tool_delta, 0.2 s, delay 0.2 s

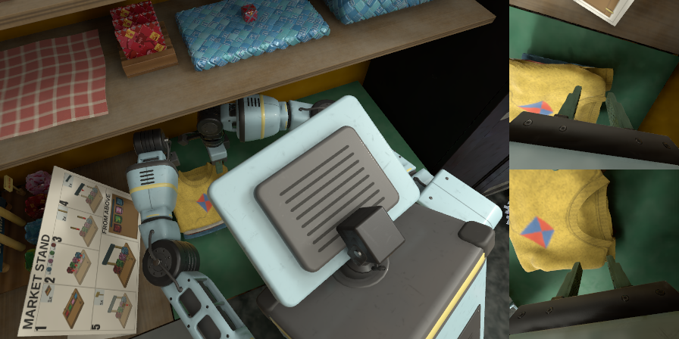R -156 854 541, -5 100 -5, -36 3 93, 45. L -299 856 496, -3 100 9, -35 -9 93, 45. Base. Camera 980, -3 86 52, 100 4 0

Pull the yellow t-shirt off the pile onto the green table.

R498501507500500500500 L502503507500500500500 B500500500
